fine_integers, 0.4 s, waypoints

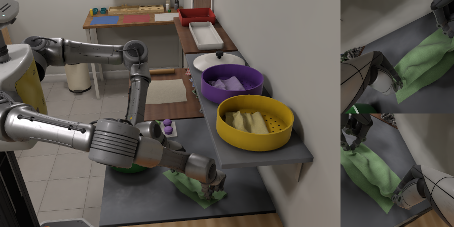R 716 -195 30, -4 -4 -100, 65 76 -5, 0, tips 17 43 133, 18 59 134, 7 48 68, -11 47 60. L 605 -36 28, -5 -3 -100, -88 -48 6, 0, tips 17 -43 133, 18 -58 134, 7 -49 67, -11 -46 60. Base. Camera 524 -1027 919, 6 84 -54, 100 -9 -3
71624,-19457,2981,-10729,-29282,784,0,1743,4324,13313,1781,5862,13441,706,4827,6774,-1093,4690,6021,60456,-3599,2757,26595,-15777,-445,0,1747,-4336,13292,1782,-5788,13413,708,-4872,6719,-1075,-4623,6008,0,0,0

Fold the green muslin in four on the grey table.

71652,-19450,2837,-10871,-29302,690,0,1846,5401,12923,1954,4800,13042,700,4836,6778,-1092,4697,6023,60421,-3588,2657,26738,-15701,-413,4,1851,-5371,12912,1920,-4791,13023,700,-4799,6790,-1073,-4627,6001,0,8,4
